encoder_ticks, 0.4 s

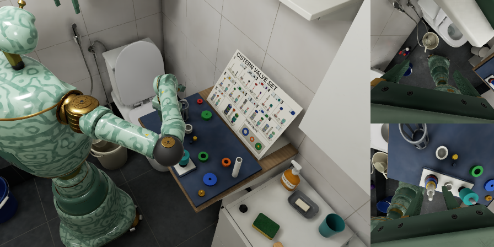R joints 83 92 -82 132 -125 106 5, 302 -392 158, 0 0 -100, 3 -100 0, 48. L joints 135 38 -113 84 162 -121 83, 477 246 392, 0 0 -100, 0 -100 0, 110. Torso joints 419. Base. Camera -319 -826 1115, 53 30 -79, 50 -87 1
2994,3094,1110,3546,623,3251,2103,48,3585,2483,765,3000,3896,667,2991,110,419,0,0,2048

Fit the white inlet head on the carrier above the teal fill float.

3000,3026,1146,3386,616,3304,1796,55,3585,2483,765,3000,3896,667,2992,110,419,0,0,2048
